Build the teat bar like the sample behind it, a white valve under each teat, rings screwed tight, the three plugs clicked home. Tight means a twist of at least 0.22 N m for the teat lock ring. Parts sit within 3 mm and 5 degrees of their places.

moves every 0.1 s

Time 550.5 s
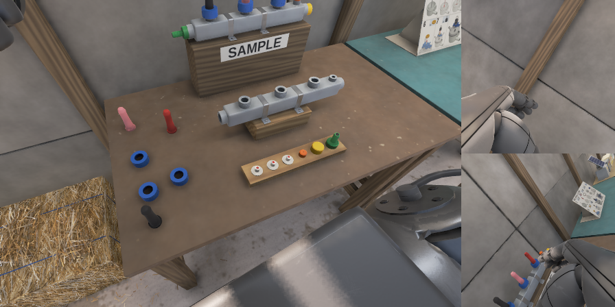C554 R530504349433528569574516565081t513490603i518589604m503590605r489590602l476588586e606509271 L440521338533526591593509464081t513510603i518411604m503411605r489410602l476412586e389519243 E472554

R500499498 L500499498
R500497498 L500498498
R500493498e500493500 L500493498e500494500
R500486498e500486501 L499486499e500487500
R499479498e500478501 L499478499e500479500
R499472498e499473500 L499472498e500474500
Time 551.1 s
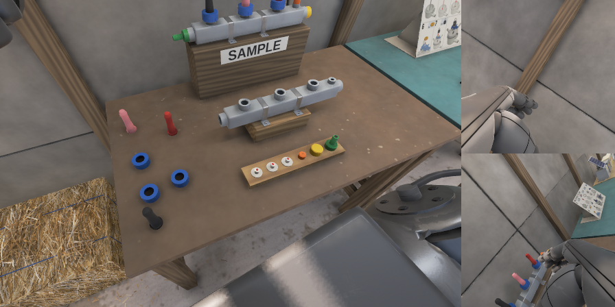C554 R530504349433528569574516565081t513490603i518589604m503590605r489590602l476588586e606509271 L440521338533526591593509464081t513510603i518411604m503411605r489410602l476412586e389519243 E472554

R500467498e498470500 L500467498e501472500
R500466498e498470499 L500467498e501471500
R500470499e499472500 L500470498e500473500
R500472499e499473500 L500472499e500474500
R500474499e500474501 L499474499e500475500
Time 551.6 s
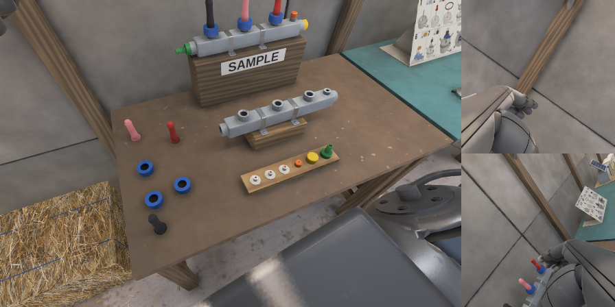C554 R530502349433528569574516565081t513490603i518589604m503590605r489590602l476588586e605508271 L440519338533526591593509464081t513510603i518411604m503411605r489410602l476412586e390519243 E472554

R500473498e500473501 L499474499e500474500
R500473498e500472501 L500473498e500473500
R500472498e500472501 L500472498e500473500
R500472498e500472501 L500472498e500473500
R499472498e499472501 L500472498e500473500
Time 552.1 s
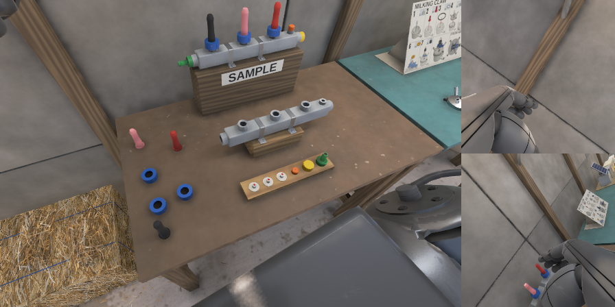C554 R530502349433528569574516565081t513490603i518589604m503590605r489590602l476588586e605508271 L440519338533526591593509464081t513510603i518411604m503411605r489410602l476412586e390519243 E472554

R499472498e499472500 L500472498e500474500
R499473498e499473500 L500473498e500474500
R500473498e500474500 L499474498e500475500
R500475498e500474501 L499475498e500475500
R500479498e501476502 L499479498e499476501
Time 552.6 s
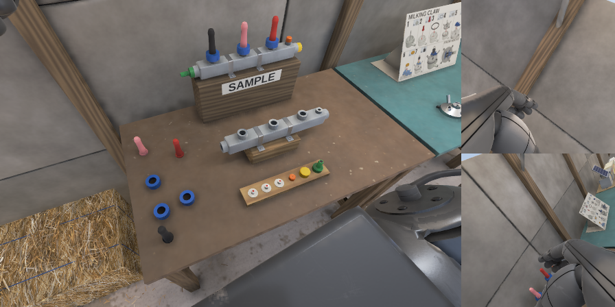C554 R530502349433528569574516565081t513490603i518589604m503590605r489590602l476588586e605508271 L440519337533526591593509464081t513510603i518411604m503411605r489410602l476412586e390519243 E472554

R500485498e501482502 L500485499e499482501
hold
hold
L500499498
hold
hold
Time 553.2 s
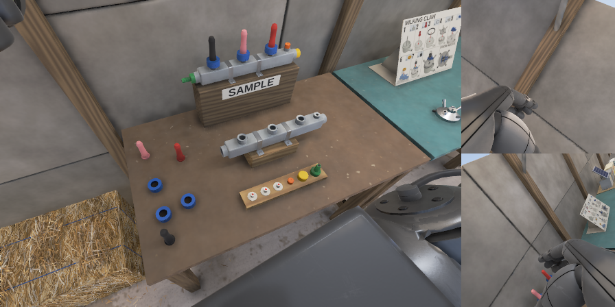C554 R530504349433528569574516565081t513490603i518589604m503590605r489590602l476588586e606509271 L440521338533526591593509464081t513510603i518411604m503411605r489410602l476412586e389519243 E472554

hold
B501496497
B502487492
B503477487
B505468482
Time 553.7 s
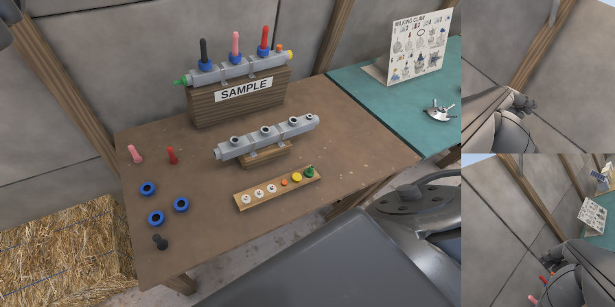C554 R530504349433528569574516565081t513490603i518589604m503590605r489590602l476588586e606509272 L440521338533526591593508464081t513510603i518411604m503411605r489410602l476412586e390519242 E472554

B506460476
B507453472
R503500500 B508447469
B508444467
B508442466
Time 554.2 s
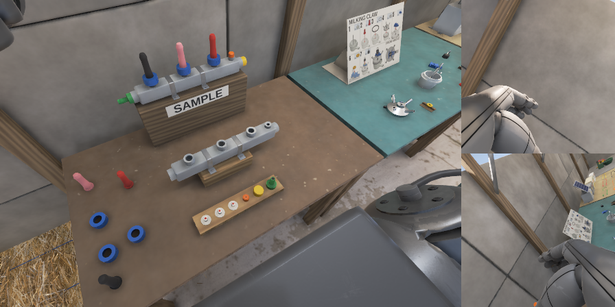C554 R530504349433528569574516565081t513490603i518589604m503590605r489590602l476588586e603509270 L440521337533526591593509464081t513510603i518411604m503411605r489410602l476412586e387519239 E472554

B508442466
B507443466
B507446468
B507450471
B506456474
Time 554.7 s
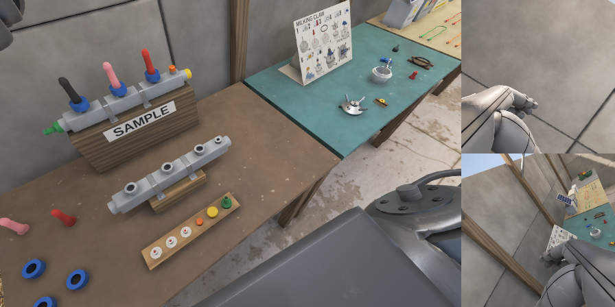C554 R530504349433528569574517565081t513490603i518589604m503590605r489590602l476588586e602509270 L439521337533526591593509464081t513510603i518411604m503411605r489410602l476412586e386519239 E472554

B505464479
B504473484
B503483489
B502492495
hold
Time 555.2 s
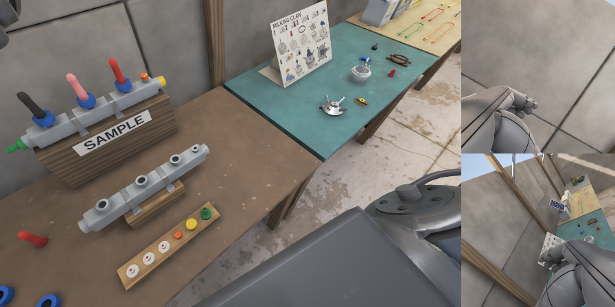C554 R529504348433528569574517565081t513490603i518589604m503590605r489590602l476588586e604508270 L439521337533526591593509464081t513510603i518411604m503411605r489410602l476412586e388519241 E472554

hold
hold
hold
hold
hold
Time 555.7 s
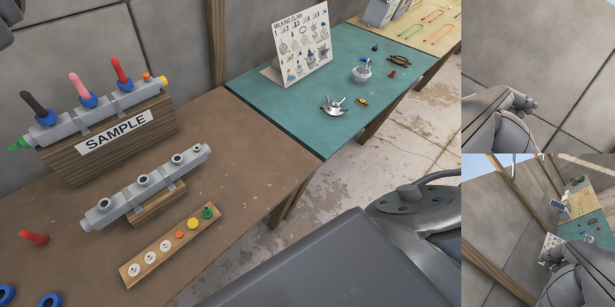C554 R530504349433528569574517565081t513490603i518589604m503590605r489590602l476588586e606509271 L440521338533526591593509464081t513510603i518411604m503411605r489410602l476412586e389519243 E472554

hold
hold
E501500
E514502
E541506
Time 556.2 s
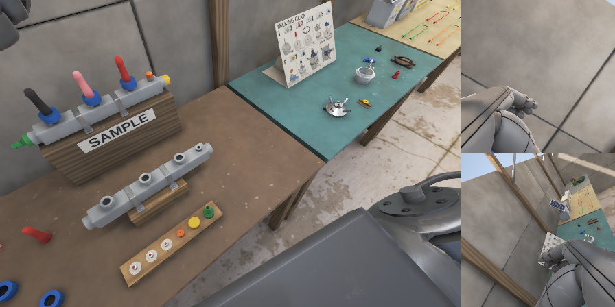C554 R533504348435528571576516563081t513490603i518589604m503590605r489590602l476588586e607509268 L443521339536526590592509461081t513510603i518411604m503411605r489410602l476412586e390519246 E473554

E572511
E593514
E594514
E574511
hold
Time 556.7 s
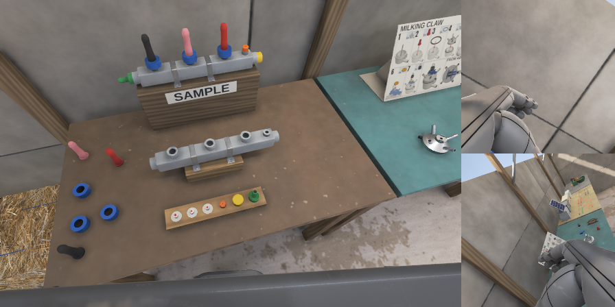C558 R581503323471528592595516525081t513490603i518589604m503590605r489590602l476588586e614508220 L495519353570526566567509426081t513510603i518411604m503411605r489410602l476412586e408518291 E499558

hold
hold
hold
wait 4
Li499500500m500510501r500506501l500501500
Li497500500m500537490r500528499l501515506
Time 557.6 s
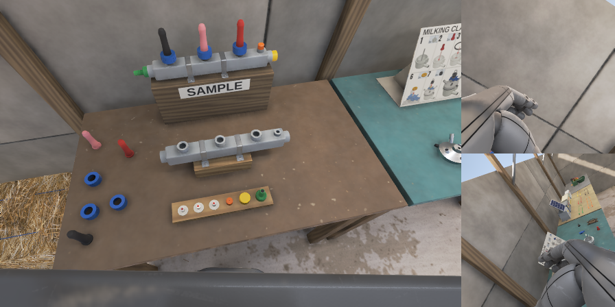C558 R584502320475528593596516521081t513490603i518589604m503590605r489590602l476588586e613507215 L500519354573526563564509423081t513510603i517411604m503416606r490414603l477413586e410518295 E501558

Li496500500m501549470r501552479l504541500
Li496500500m502538462r502548457l506553479
Lm502517470r500527459l504538462
Ll501515465
Lm500502494l500500483
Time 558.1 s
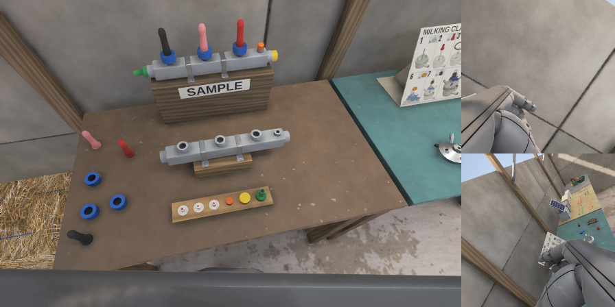C558 R584502320475528593596516521081t513490603i518589604m503590605r489590602l476588586e613507215 L500519354573526563564509423060t513511603i513412604m505463566r491467559l481468554e410518295 E501558

Lm500501496l500499494
Lm500500497r501500498
Ri499500500m500490501r500495501l500499500
Ri497500500m500463490r500472498l501485506 Ll501500499
Ri496500500m501450470r501448478l504459500 Lr500499498
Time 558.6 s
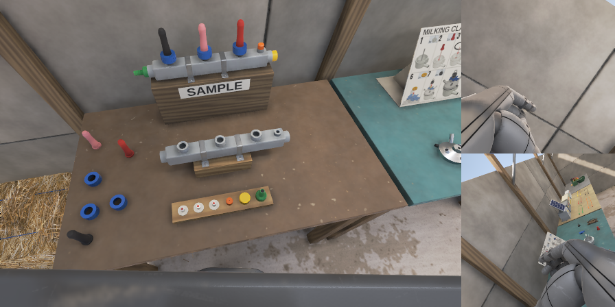C558 R584502320475528593596516521074t513490603i516589604m503565602r490572603l477579590e613507215 L500519354573526563564509423060t513511603i513412604m505463562r492467557l482467550e410518295 E501558

Ri496500500m502462462r502453460l506447479
Rm502483470r501474458l504463462
Rr501493476l501485465
Rm500498494r500499493l501499484
Rm500499496r500500496l501500495
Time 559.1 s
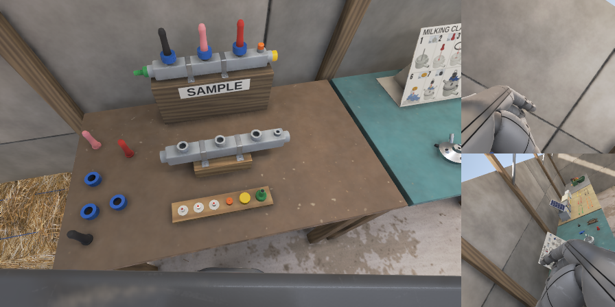C558 R584502320475528593596516521060t513489603i513588604m505536565r491533559l482532553e613507215 L500519354573526563564509423060t513511603i513412604m505463562r492466556l482467550e410518295 E501558

R499500499500500501500m500500497r500500498
R496504501500498504500l500500498
R491512506499495512500r500500498
R484522512498491522500e512513514
R476532518497487535500e517521520
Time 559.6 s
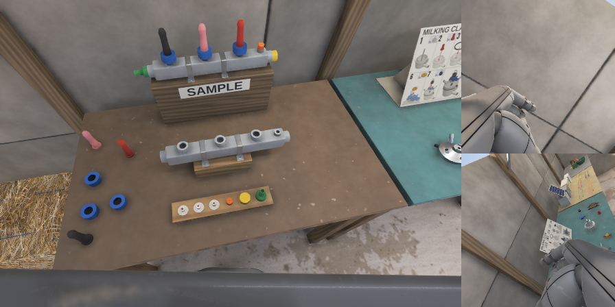C558 R581507322465525590591532527060t513489603i513588604m505537562r491533556l482532551e615510218 L500519354573526563564509423060t513511603i513412604m505463562r492466556l482467550e410518295 E501558

R467541521495484548500e521531527
R458546522492483561500e525542532
R451547520488483574500e525552537
R447543516483484587500e524565539
R447536512477486598500
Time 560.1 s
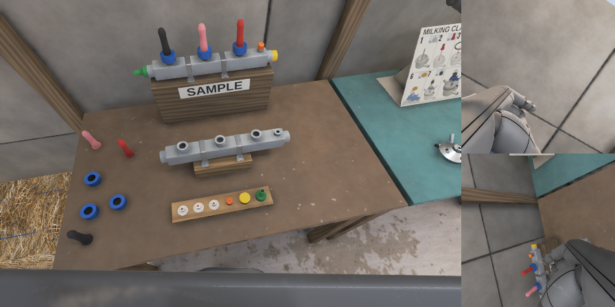C558 R562524331439486578518594530060t513489603i513588604m505537562r491533555l482532551e624526230 L500519354573526563564509423060t513511603i513412604m505463562r492466556l482467550e410518295 E501558

R453529510469488607500
R463524511461490614500e503596536
R478522514453491619500
R494526518447492623500
R508537522442493625500
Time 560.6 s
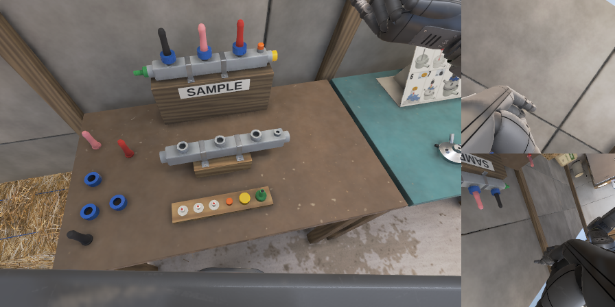C558 R552534337481467592402510484060t513489603i513588604m505537562r491533555l482532551e626564243 L500519353573526563564509423060t513511603i513412604m505463562r492466556l482467550e410518295 E501558

R519553526440494625500
R526572526442497622500e445602491
R530590523446503617500e437592481
R532605514451511609500e432579471
R534616501456519599500e428567463
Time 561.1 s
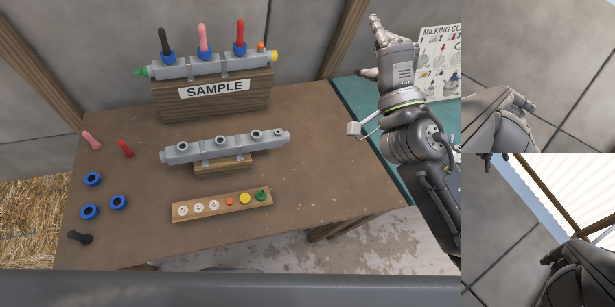C558 R565567347488529595502404529060t513489603i513588604m505537562r491533555l482532551e605603239 L500519353573526563564509423060t513511603i513412604m505463562r492466556l482467550e410518295 E501558

R534622487460527587500e427554458
R531621472464533575500e430541456
R526615460467535563500e434529457
R519603453471534551500e441519461
R512588452475531541500e449512467
